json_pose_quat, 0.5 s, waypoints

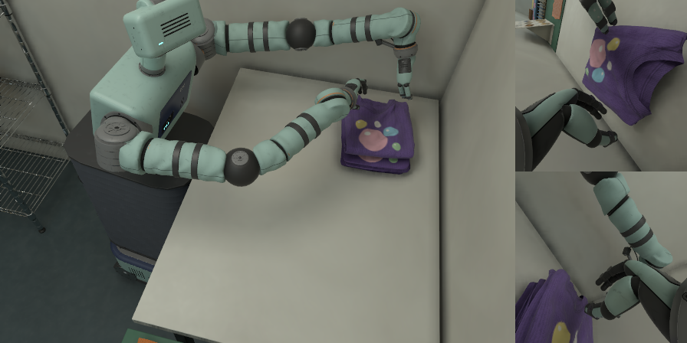R 620 226 148, 37 44 -82, -2 88 47, 35, tips 12 15 105, 18 63 106, 3 63 106. L 744 330 140, 33 37 -87, -20 93 32, 34, tips 12 -16 105, 18 -62 106, 3 -62 105. Base. Camera 676 -770 1018, -22 58 -79, 94 35 0
{"right": {"position": [0.620, 0.226, 0.148], "rotation": [0.186, 0.037, 0.952, 0.240], "gripper": 0.035, "thumb": [0.012, 0.015, 0.105], "index": [0.018, 0.063, 0.106], "middle": [0.003, 0.063, 0.106]}, "left": {"position": [0.744, 0.330, 0.140], "rotation": [0.186, -0.069, 0.964, 0.177], "gripper": 0.034, "thumb": [0.012, -0.016, 0.105], "index": [0.018, -0.062, 0.106], "middle": [0.003, -0.062, 0.105]}, "base": [0.000, 0.000, 0.000]}

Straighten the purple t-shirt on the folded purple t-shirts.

{"right": {"position": [0.669, 0.164, 0.148], "rotation": [0.164, 0.072, 0.935, 0.305], "gripper": 0.038, "thumb": [0.013, 0.013, 0.105], "index": [0.018, 0.065, 0.106], "middle": [0.003, 0.066, 0.105]}, "left": {"position": [0.744, 0.330, 0.141], "gripper": 0.033, "thumb": [0.013, -0.017, 0.105]}}
